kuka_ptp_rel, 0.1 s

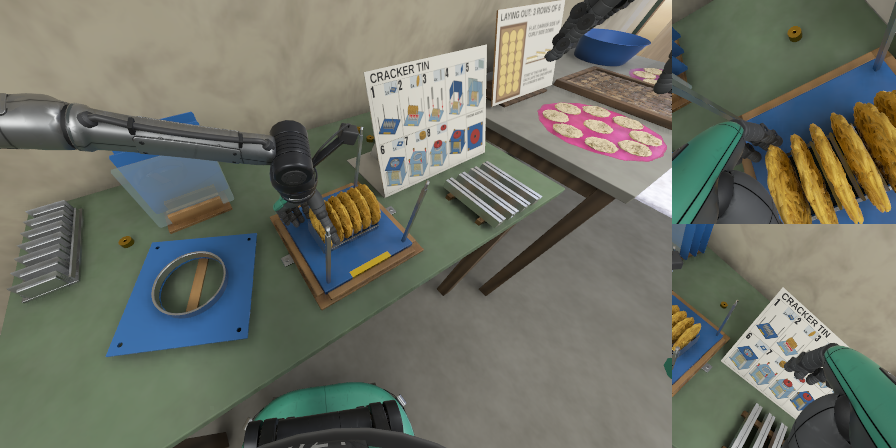R joints 68 78 -16 103 99 -97 -5, 443 -379 370, 1 1 -100, 87 49 1, 96, tips 15 -12 123, 21 106 124, 4 106 125, -13 107 122, -28 104 102. L joints 111 24 -111 107 77 -69 121, 463 -19 73, -23 -34 -91, -81 -45 37, 96, tips 13 23 118, 21 -107 123, 4 -113 125, -13 -104 120, -28 -104 103. Torso joints 210. Base. Head -7 42. Camera 153 -10 472, 61 -9 -78, -12 -99 2

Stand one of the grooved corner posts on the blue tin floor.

L: SET_thumb({thumb_x 0.1, thumb_y -1.0, thumb_z 0.4})
L: SET_little({little_x 0.0, little_y -1.4, little_z -0.8})
